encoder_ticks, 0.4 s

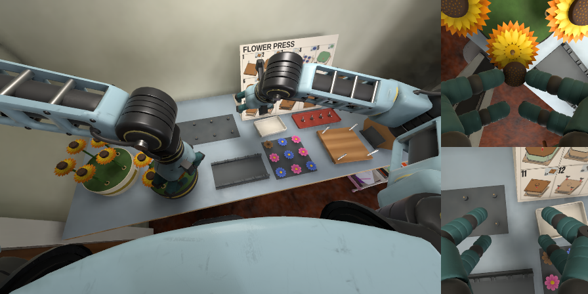R joints 80 56 -76 129 -123 87 -18, 487 -171 182, 55 -1 -84, -2 -100 0, 58, tips 19 -37 131, 19 37 131, -19 37 131, -19 -37 131. L joints 120 33 -105 138 -71 74 57, 267 67 170, 0 0 -100, 74 -67 0, 17, tips 19 17 109, 19 -17 109, -19 -12 106, -19 12 106. Torso joints 665. Base. Camera 120 -11 549, 50 -7 -86, -14 -99 0
2955,2682,1178,3514,646,3041,1843,58,19,-37,131,19,37,131,-19,37,131,-19,-37,131,3410,2424,858,3622,1236,2884,2696,17,19,17,109,19,-17,109,-19,-12,106,-19,12,106,665,0,0,2048

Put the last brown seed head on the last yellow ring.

2955,2683,1178,3514,646,3041,1843,58,19,-37,132,19,37,132,-19,37,132,-19,-37,132,3405,2457,840,3624,1221,2891,2667,3,19,13,107,19,-10,105,-19,-12,106,-19,13,106,665,0,0,2048
